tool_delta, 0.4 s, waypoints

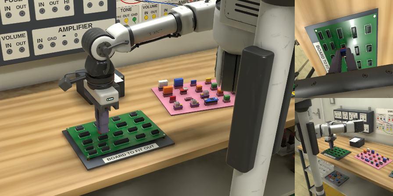R -106 572 920, 0 100 1, -48 0 88, 13. Base. Camera 628, 1 47 88, 100 -2 0

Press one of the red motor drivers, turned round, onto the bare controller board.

R501500512500501500487 B500500500
